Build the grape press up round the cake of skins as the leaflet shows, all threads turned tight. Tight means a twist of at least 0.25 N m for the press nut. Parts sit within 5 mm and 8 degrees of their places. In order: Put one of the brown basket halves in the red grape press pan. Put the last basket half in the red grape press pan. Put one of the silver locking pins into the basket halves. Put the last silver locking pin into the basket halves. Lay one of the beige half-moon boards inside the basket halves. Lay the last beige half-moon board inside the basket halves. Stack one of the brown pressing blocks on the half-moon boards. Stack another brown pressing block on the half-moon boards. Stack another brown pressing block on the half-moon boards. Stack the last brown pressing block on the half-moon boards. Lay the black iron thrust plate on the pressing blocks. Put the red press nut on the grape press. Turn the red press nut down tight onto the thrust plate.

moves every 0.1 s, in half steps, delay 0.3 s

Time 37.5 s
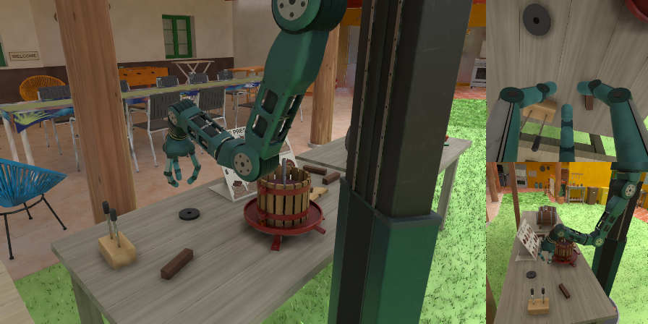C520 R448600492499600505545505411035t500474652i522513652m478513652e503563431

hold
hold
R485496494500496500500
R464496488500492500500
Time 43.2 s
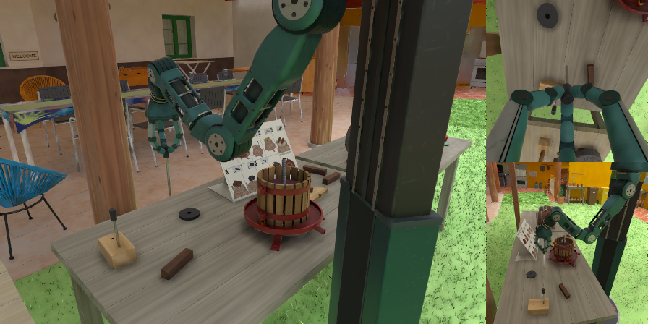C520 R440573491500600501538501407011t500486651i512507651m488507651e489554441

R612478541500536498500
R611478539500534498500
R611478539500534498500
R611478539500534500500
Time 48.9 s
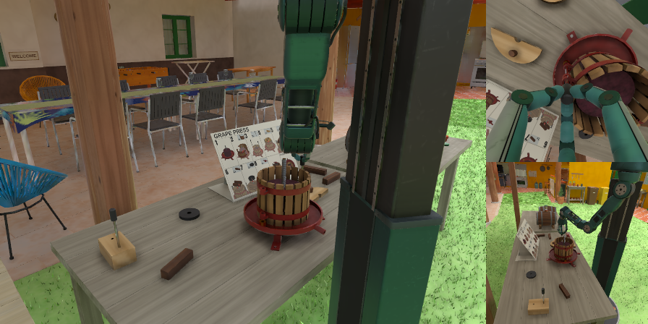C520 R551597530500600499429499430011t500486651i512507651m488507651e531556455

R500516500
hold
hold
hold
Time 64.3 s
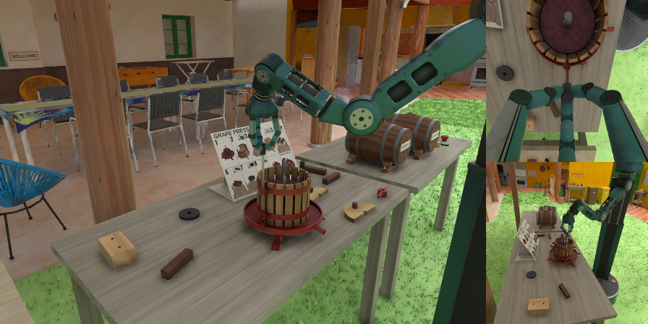C520 R511573492502600501526501403010t500486651i513508651m491505651e571542452

R500526500t501527482i467477468m529485477
R502546500t501527482i467476468m529485477
R500558500t501527482i467476468m529485477
R500560500t501527482i467476468m529485477
R500552500t501527482i467476468m529485477
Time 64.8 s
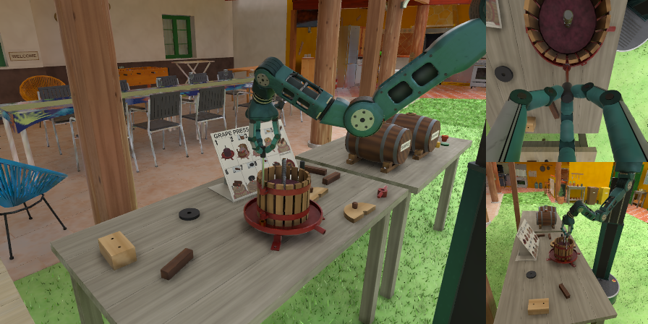C520 R511576492502600501526501403010t500486651i513508651m491505651e571543452

R502542500t501527482i467476468m529485477
R500532500t501527482i467476468m529485477
R500526500t501527482i467476468m529485477
R500522500t501527483i467476469m529485478
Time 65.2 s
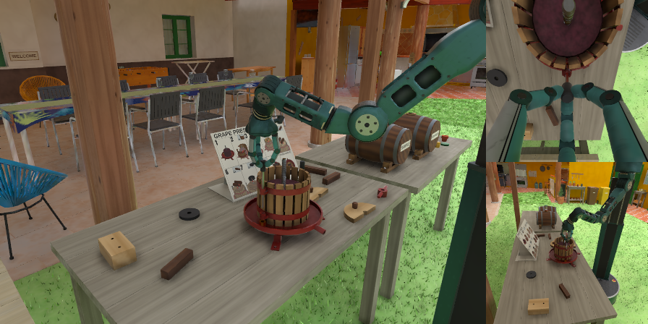C520 R511588492502600501526501403010t500486651i513508651m491505651e574546451

R502522500t501527483i467476469m529485478
R500522500t501527482i467476468m529485477
R500522500t501527482i467476468m529485478
R500518498t501527482i467476468m529485478
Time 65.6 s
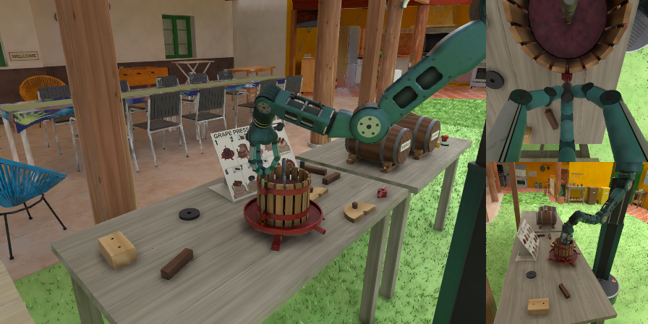C520 R511593492502600501526501403010t500486651i513508651m491505651e575547451

R502516498t501527482i467476468m529485478
R502514498t501527482i467476468m529485478
R500516500t501527482i467476468m529485478
R500516500t501527482i467476468m529485478
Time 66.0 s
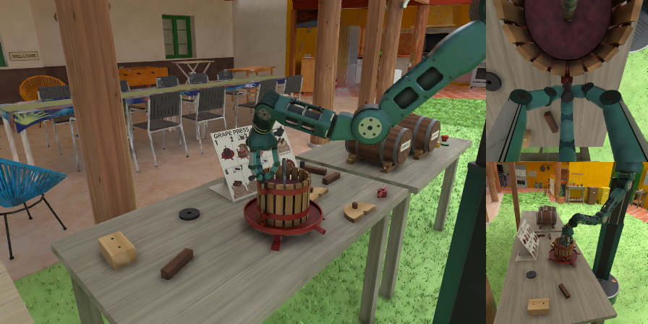C520 R511598492502600501526501403010t500486651i513508651m491505651e576548450

R500512500t501527482i467476468m529485478
R500506500t501527482i467476468m528485478
Rt501527482i467476468m528485478
Rt501527482i467476468m528485478
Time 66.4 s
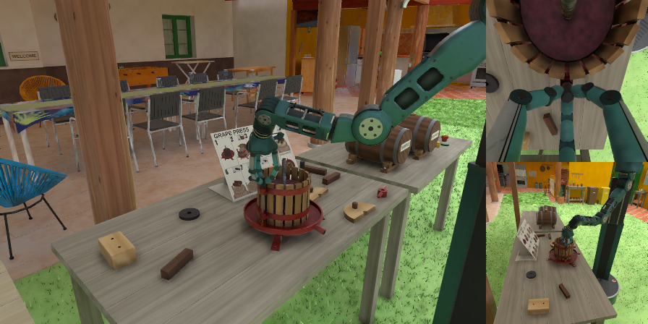C520 R511601492502600501526501403010t500486651i513508651m491505651e576548450

Rt501527482i467476468m528485478
Rt501515492i481486487m516492491
Rt500499500i499500500m501500500
Ri501500500m499500500
Rt500499500i501500500m499501500
Rt500499499i501500499m499501499
Rt500498499i501501499m498501499
Rt500497499i503501499m497502499
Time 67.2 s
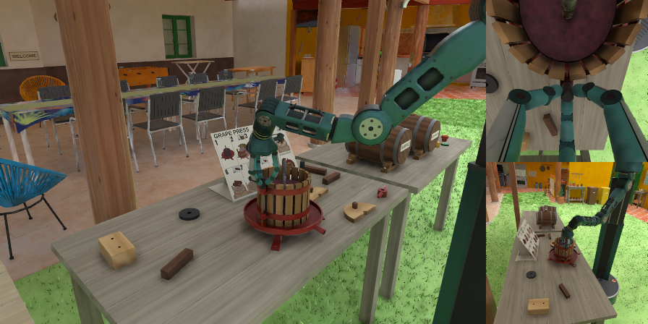C520 R511602492502600501526501403015t500483651i515509652m489506652e576548450

Rt500498500m498501500
Rt500499501m495503501
Rt500499501i501501501m495503501
Rt500499501
Rt500498501
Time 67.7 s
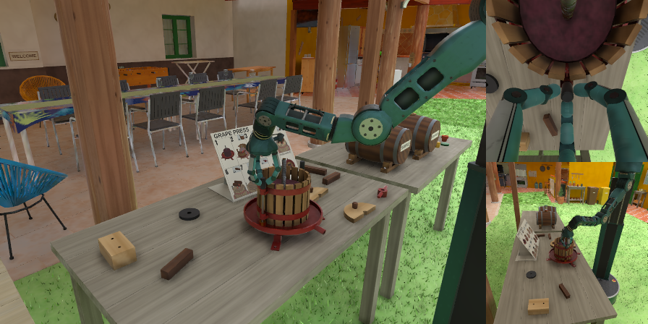C520 R511601492502600501526501403021t500480651i518510651m486508651e576548450

hold
hold
R500490500
R502476500m499500500
R502460500
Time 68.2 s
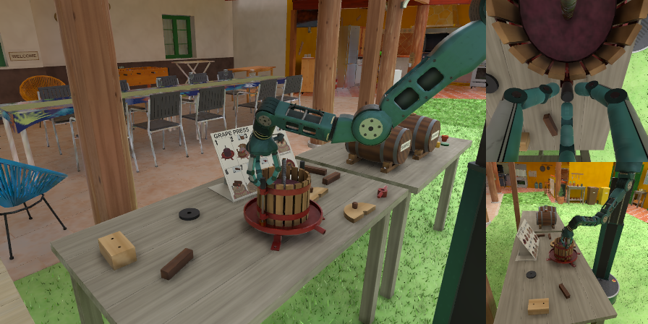C520 R511601492502600501526501403027t500478652i519511652m481511652e576548450

R506452499500504500500
R516440501500514500500
R533436503502524502500
R545450505503532504500
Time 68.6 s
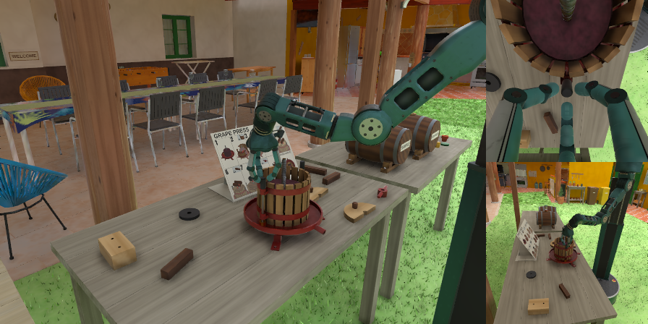C520 R512597492502600502526501403027t500478652i519511652m481511652e576548450

R554472506503538504500t500497500i503502500m497502500
R558490507502540502500
R557498505502540502500
R556506505502540502500
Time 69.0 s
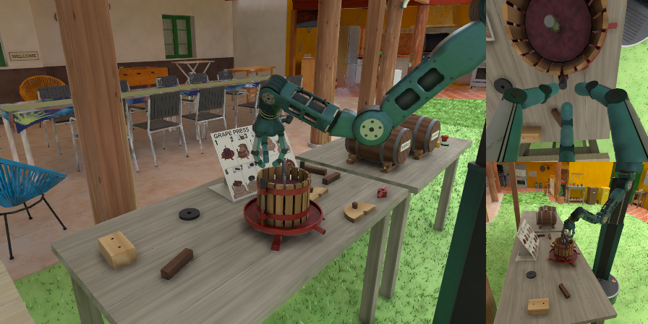C520 R517585493500600503511503401028t500478652i519511652m481511652e577549450

R556508505503542504500
R556512505503542504500
R556514505501540504500
R556516505501540504500
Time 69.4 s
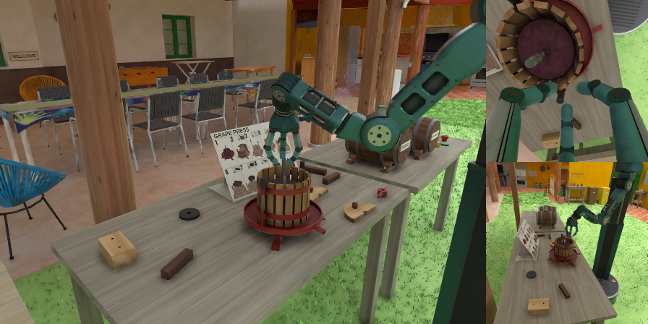C520 R529584494499600505483504402034t500475652i522513652m478513652e582553449

R554518508501540506500
R547518517506538509500
R539516526510536513500
R535516531510536513500
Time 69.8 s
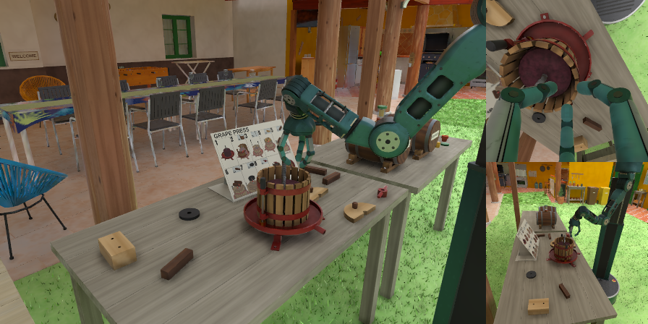C520 R540587495496600506455504411034t500475652i522513652m478513652e588556449

R534516533510536515500
R534516535509536517500
R534516533509536517500
R534516533507536517500
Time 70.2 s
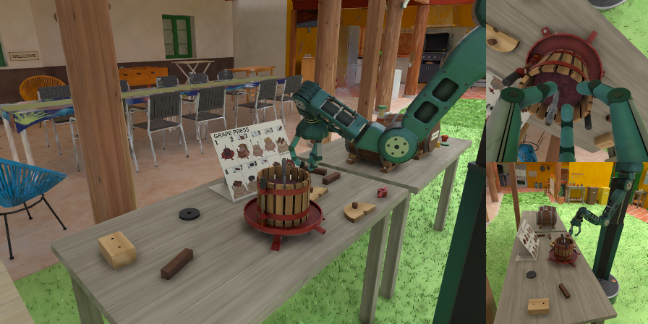C520 R548591500491599513433504426034t500475652i522513652m478513652e595560449

R531518532505536519500
R531518532503536520500
R531516530503536520500
R531516530503534518500
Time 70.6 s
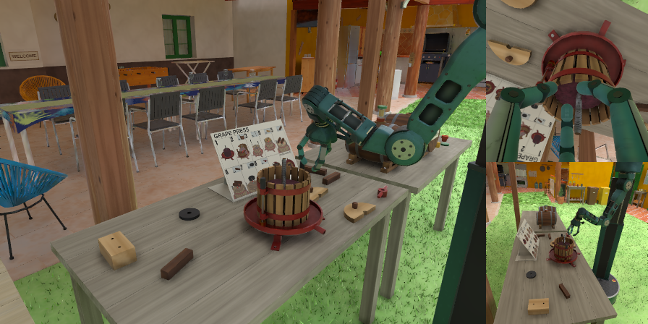C520 R555594507484596522416498446034t500475652i522513652m478513652e600562449

R529518530501534518500
R529518528499536518500
R529518528499536520500
R530516526499536520500
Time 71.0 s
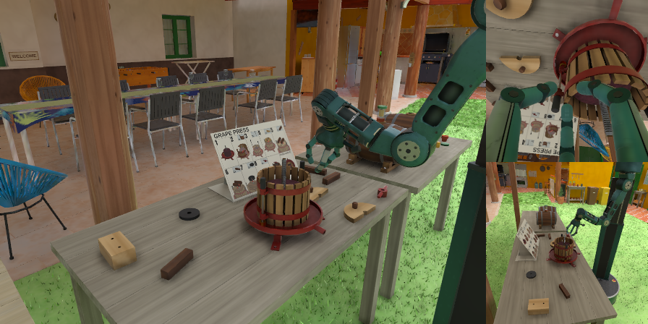C520 R561597514477593530406487468034t500475652i522513652m478513652e605563450

R530516526497536519500
R530516526495536519500
R528516526495536519500
R530516526495536517500
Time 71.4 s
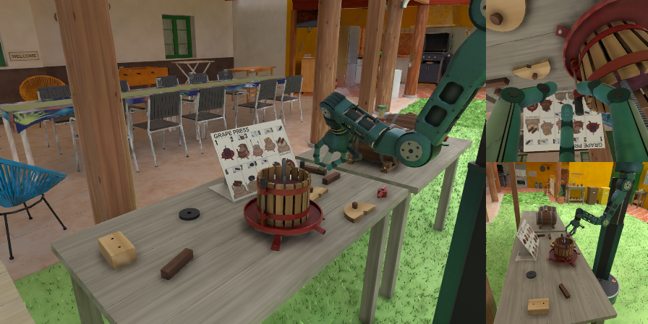C520 R567601520472589536404473493034t500475652i522513652m478513652e609564451

R530516526495536517500
R532518523495536517500
R532518523492536515500
R534518521490536516500
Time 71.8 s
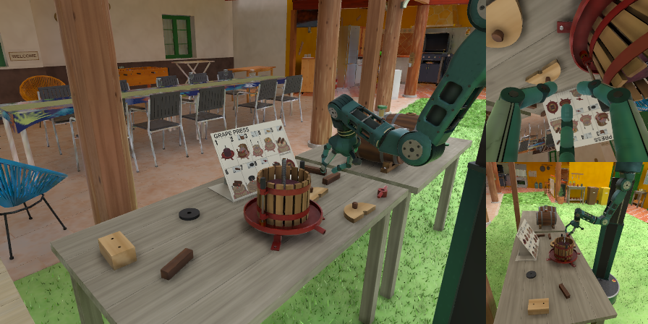C520 R573604525470587540410461518034t500475652i522513652m478513652e611564453

R534516523490536516500
R536518521490536516500
R536518521490536514500
R536518521488536514500
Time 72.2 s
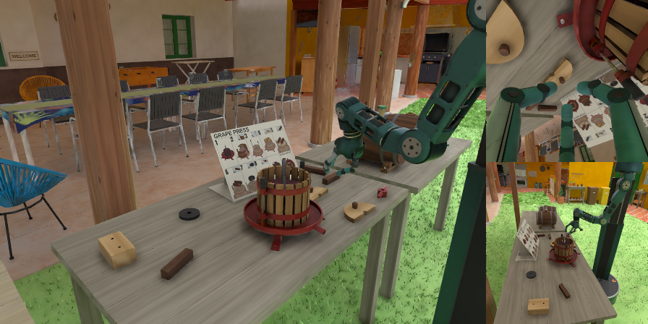C520 R580608530471585543423453542034t500475652i522513652m478513652e614563456

R536518521488536514500
R537518518488536514500
R539520516486536512500
R540524512481534511500
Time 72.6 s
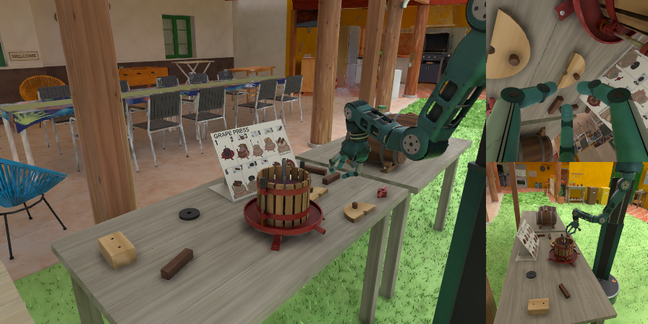C520 R587612534473586544442449563034t500475652i522513652m478513652e616562459

R539530506479534509500
R538540494475530508500
R536548484472526504500
R530558475472520502500
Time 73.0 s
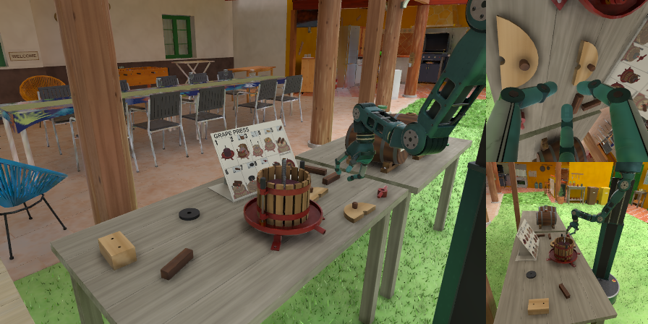C520 R595616537476588541464453581034t500475652i522513652m478513652e619561464

R522560474478514501500
R511554482486506500500
R505542493494502501500
R500524500
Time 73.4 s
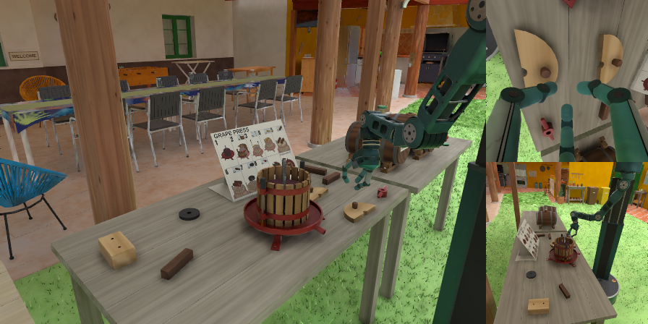C520 R602626535479594529483468593034t500475652i522513652m478513652e622558470

hold
hold
hold
R500512498
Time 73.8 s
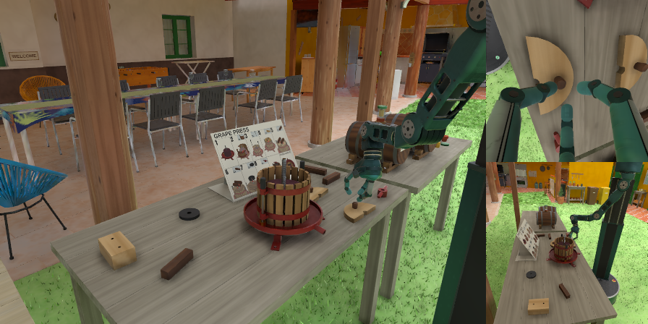C520 R604635532480595523486474595034t500475652i522513652m478513652e622557473

R502526498
R502534498
R500536500
R500532500
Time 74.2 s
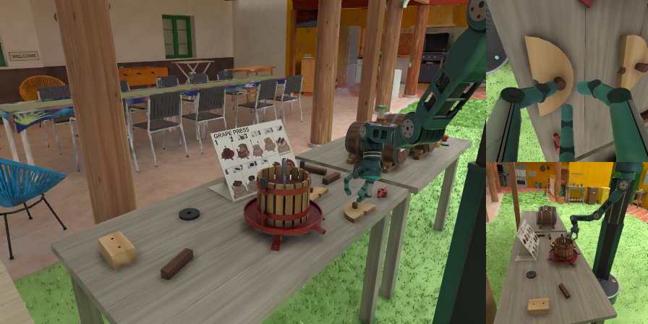C520 R604636532480595523486474595034t500475652i522513652m478513652e622556473

R500526500t500502500i498499500m502499500
R500516500t500505500i496498500m504498500
hold
R500504500t500504500i496498500m504498500
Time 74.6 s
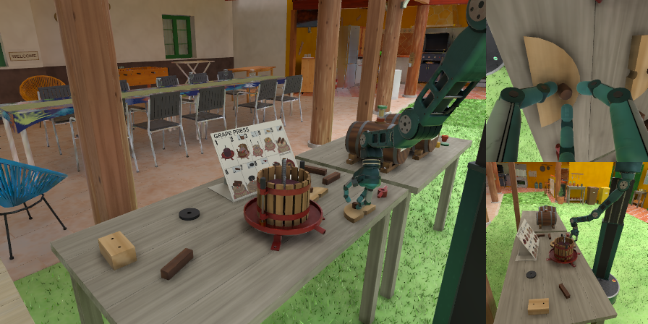C520 R604643532480595523486474595034t500475652i522513652m478513652e621554477

Rt500504500i496498500m504498500
Ri496498500m504498500
Rt500498501i498499500m504498500
Ri500500499m504498500
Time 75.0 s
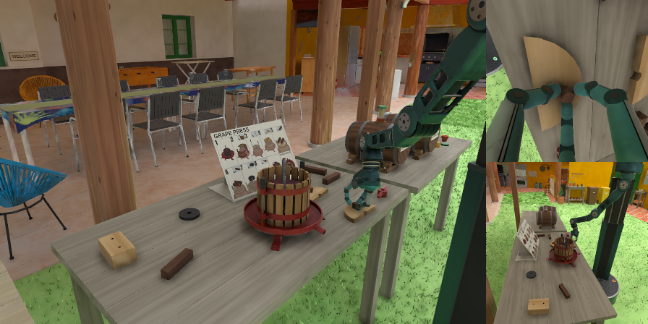C520 R604645532480595523486474595023t500481652i518510652m482510652e621553478

Rt500499500i498499499m501500499
Rt500511495i484491492m514492492
Rt500522488i472483481m526485481
Rt500529482i465479471m534480471
Rm533481472
R500496500t500522488i471483479m528484480
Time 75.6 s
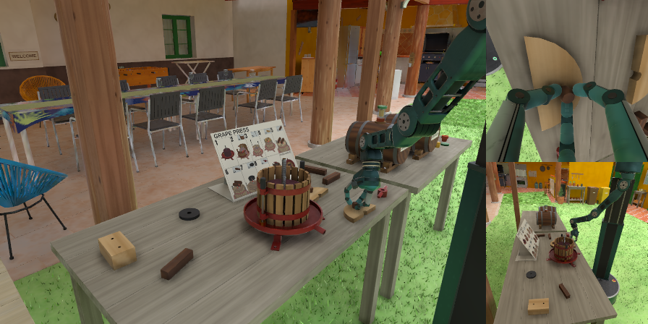C520 R604645532480595523486474595018t500483651i516509652m486508652e621553479

R500480500t500518490i475485483m524486484
R498458500i475485483
R494430499502494498500t500519490i475485483
R486410504503486493500t500521489i473484481m526485482
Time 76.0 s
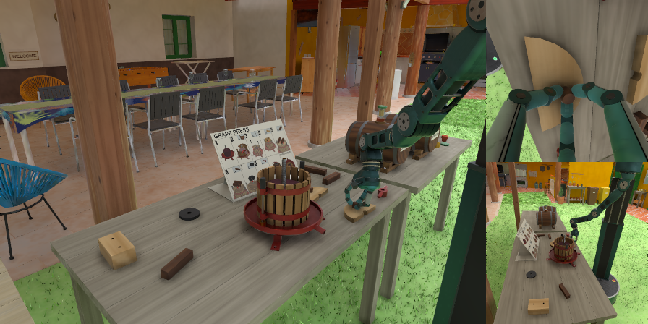C520 R604645532480595523486474595015t500485651i515508652m487508651e621553479

R475412520511478492500t500523486i470482477m529483478
R466424540519472493500t500526484i467481474m531481475
R459438545523468492500t500527483i466480472m533481473
R458446543523466490500
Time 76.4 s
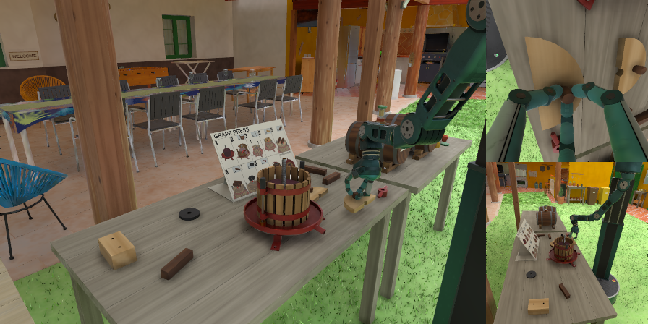C520 R603632532480595523481473594015t500484651i514508652m487508651e621557472

R459454535519464489500
R460456529517464489500
R459458523512462488500
R460462518510462486500
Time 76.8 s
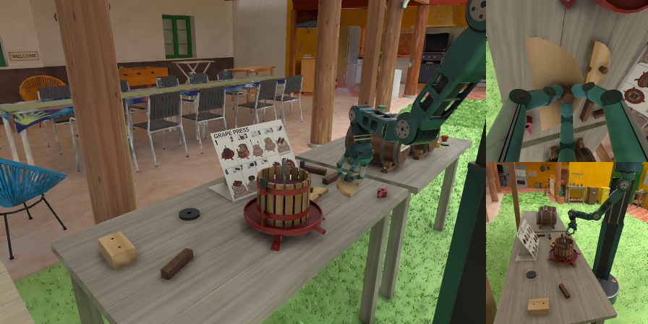C520 R595619541480592533460462583015t500485651i514508652m487508651e617556473

R462466514508462487500
R463468512508464487500
R465468508506464485500
R466468503505462483500
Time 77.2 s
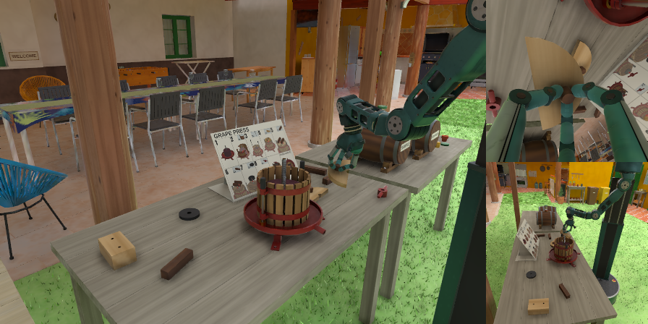C520 R587610546479591536437459566015t500485651i514508652m487508651e611553475

R467470497503462483500i467480473
R467470497503462483500
R467470495501462484500i467479473m532480473
R468470491501464484500i467479473m532480473
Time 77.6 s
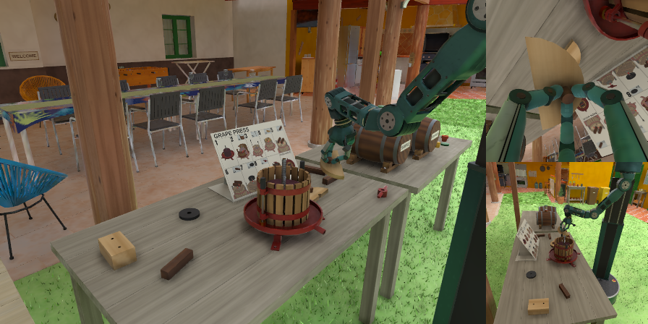C520 R580604548479592534418465545015t500485651i514508652m487508651e605551477

R468468489499464484500i467479473m532480473
R470468487499462482500i467479473m532480473
R471468484499462482500i467479473m532480473
R471468482499462482500i467479473m532480473
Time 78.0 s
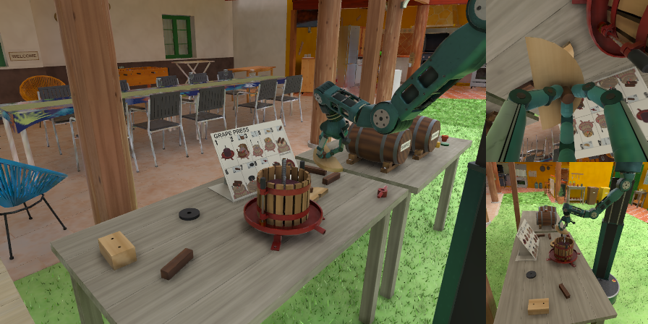C520 R573598546481594530405475520015t500485651i514508652m487508651e600549477

R471468482498464484500i467479473m532480473
R471466480496464485500i467479473m532480473
R474466476496464485500i467479473m532480473
R474466474495462483500i467479473m532480473
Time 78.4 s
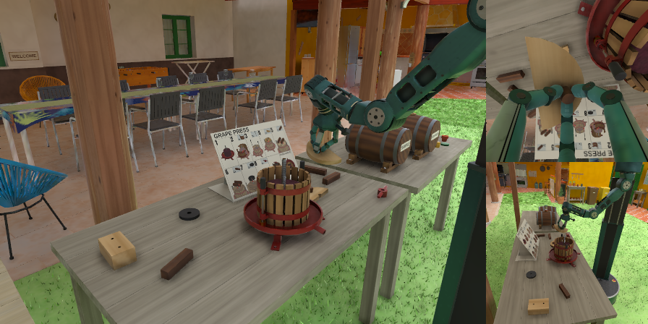C520 R567592543486596524401487494015t500485651i514508652m487508651e595547476

R473466472494462485500t500527482i467479473m532480473
R473464472494462485500i467479473m532480473
R475464470494462487500i467479473m532480473
R475464468492462487500t500527483i467479473m532480473
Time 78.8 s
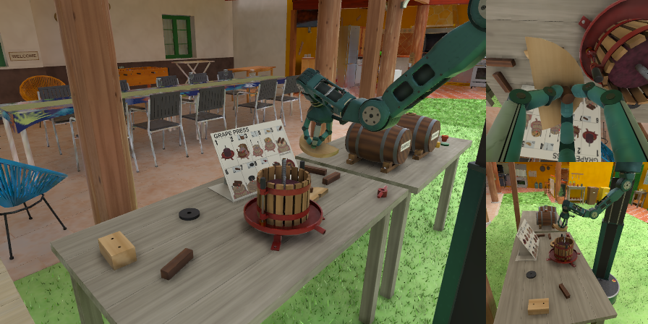C520 R562585539492598518405498469015t500485651i514508652m487508651e590546474

R474466466492462487500i467479473m532480473
R474464466492462489500i467479473m532480473
R477466467491462491500i467479473m532480473
R481466467491462491500i467479473m532480473
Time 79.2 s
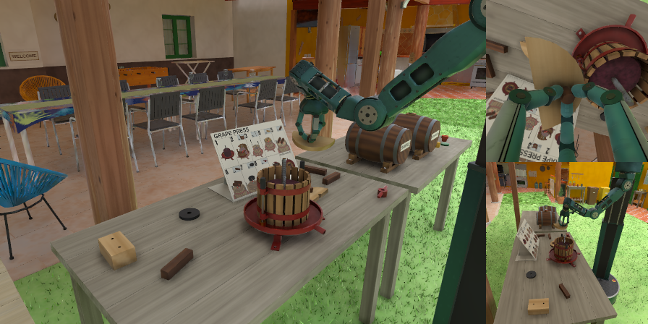C520 R556578532497599512417504444015t500485651i514508652m487508651e586545472

R483468466491460491500i467479473m532480473
R483468466491460493500i467479473m532480473
R483472466491460493500i467479473m532480473
R483476466491462495500i467479473m532480473
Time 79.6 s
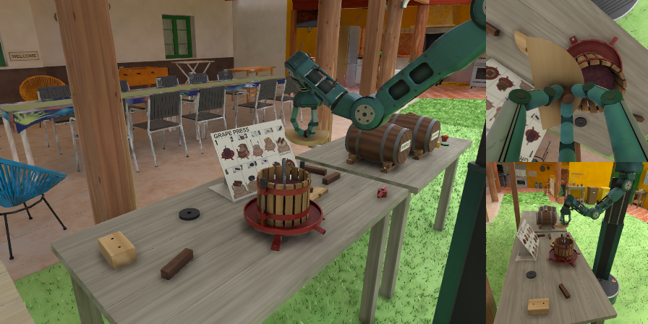C520 R552571525502600505435506424015t500485651i514508652m487508651e583544470

R485482466489460496500i467479473m532480473
R485486466489460496500i468479473m532480473
R485492466487462496500i468479473m532480473
R484500464488462498500i468478473m532480473
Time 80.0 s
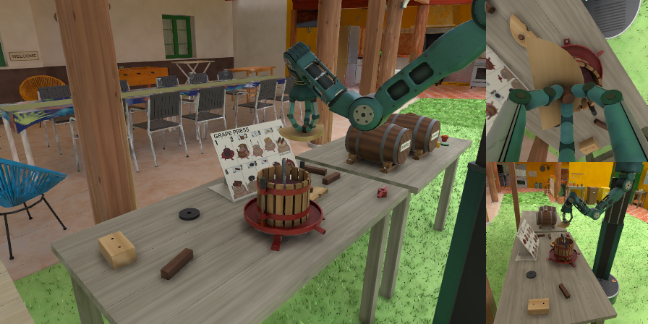C520 R548565518507600500460503409015t500485651i514508652m487508651e581544467

R488510459483462497500i468478473m532480473
R491524457483464497500i468478473m532480473
R492540461483466497500i468478473m532480473
R492556465486468498500i468478473m532480473
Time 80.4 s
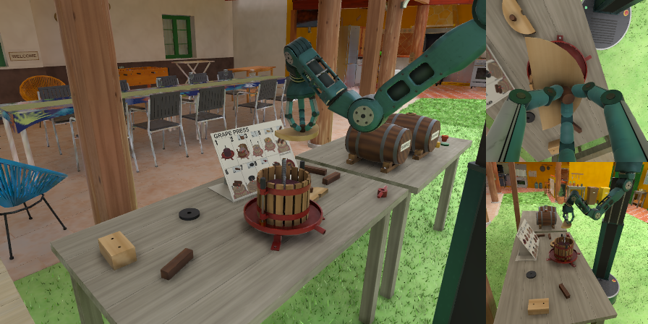C520 R545564511510599494486495401015t500485651i514508651m487508651e580544465

R492570475488474500500i468478473m532480473
R493580483492480501500i468478473m532480473
R496578490496488501500i468478473m532480473
R497572494498492502500i468478473m532479473
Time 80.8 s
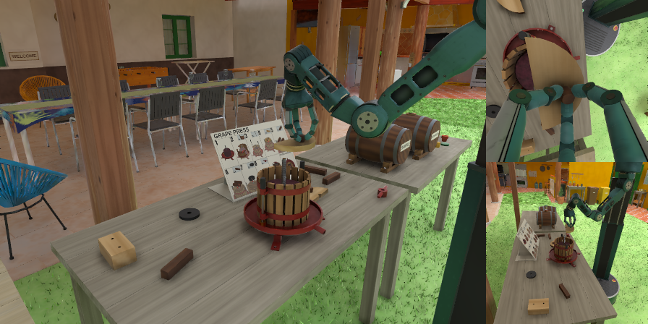C520 R543571503515598486511484402015t500485651i514508651m487508651e582548462

R498558498i468478473m532479473
R500546500i468478473m531479473
R500524500i468478473m531479473
R502510500500500500500i468478473m531479473
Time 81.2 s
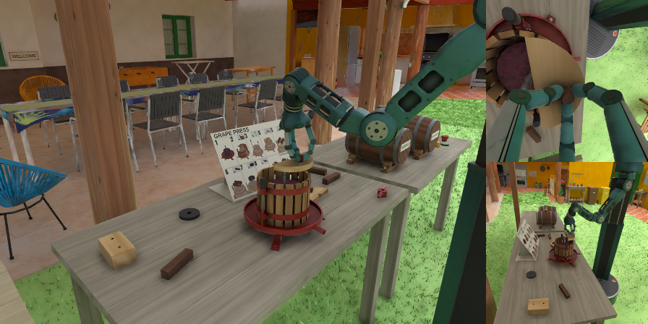C520 R542587500517597483521480404015t500485651i514508651m487508651e586552458

Ri468478473m531479473
R500498500i468478473m531479473
Ri468478473m531479473
Ri468478473m531479473
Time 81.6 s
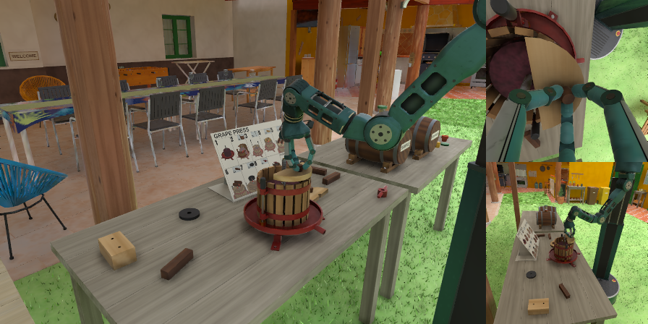C520 R542593500516597483522480404015t500485651i514508651m487508651e588554457

R498500500i468478473m531479473
R497502505i468478473m531479473
R493502507i468478473m531479473
R491502509i468478473m531479473
R491504509i468478473m531479473
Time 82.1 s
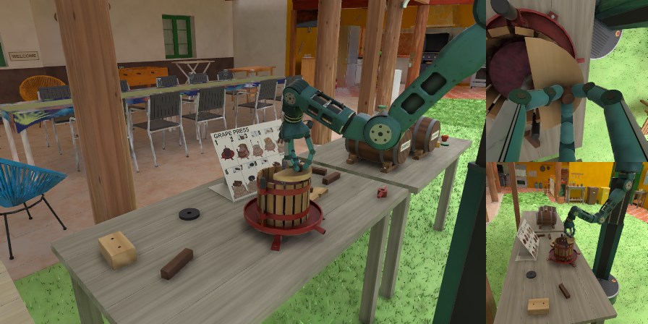C520 R542594500517597483522480404015t500485651i514508651m487508651e588554457

R491504509502498502500i468478473m531479473
R493504507t500527482i468478473m531479473
R493504505i468478473m531479473
R496506503i468478473m531479473
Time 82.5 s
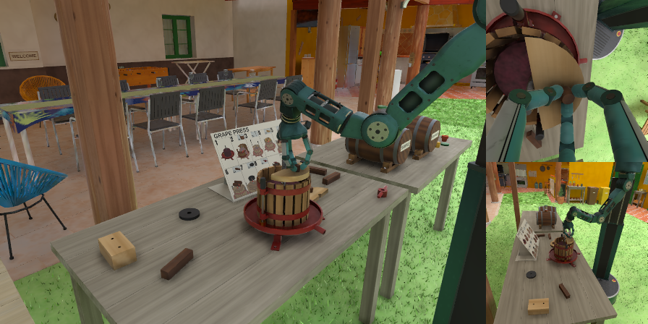C520 R540594502517597483522480405015t500485651i514508651m487508651e587552458

R498510502i468478473m531479473
R500512502i468478473m531479473
R500512500i468478473m531479473
R500512498i468478473m531479473
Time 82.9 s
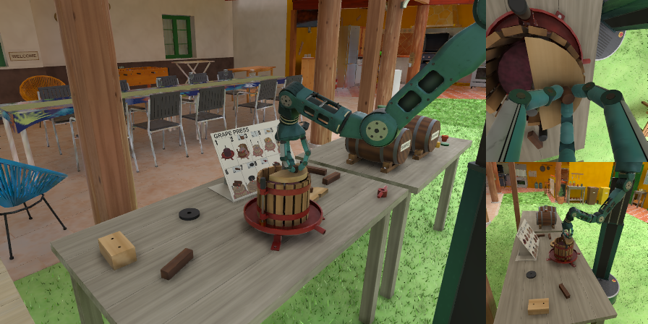C520 R539596503516597484523481405015t500485651i514508651m487508651e586552459

R500512498i468478473m531479473
R500510500i468478473m531479473
R500510500i469478473m531479473
R500512500i469478473m531479473
